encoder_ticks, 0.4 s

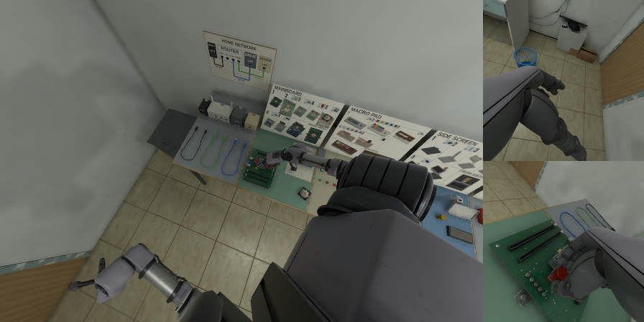R joints -31 34 92 68 -33 -56, 243 -415 69, 0 -1 -100, 84 54 -1, 27, tips 15 26 125, 22 67 125, 5 68 125, -11 40 65, -27 37 59. L joints 5 2 94 -35 -81 149, 500 404 282, 75 17 -65, 52 -75 41, 96, tips 15 12 123, 26 -105 124, 5 -106 125, -16 -106 122, -40 -102 103. Torso joints 704. Base. Camera 193 -45 991, 21 -29 -93, -81 -59 0
1699,2440,3094,2819,1673,1412,27,15,26,125,22,67,125,5,68,125,-11,40,65,-27,37,59,2104,2066,3118,1652,1128,3742,96,15,12,123,26,-105,124,5,-106,125,-16,-106,122,-40,-102,103,704,0,0,2048

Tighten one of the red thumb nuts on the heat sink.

1871,2455,2953,2933,1263,889,26,15,26,125,22,68,125,5,68,125,-11,40,65,-27,38,58,2104,2067,3118,1652,1128,3742,96,15,12,123,26,-105,124,5,-106,125,-16,-106,122,-40,-102,103,704,0,0,2048
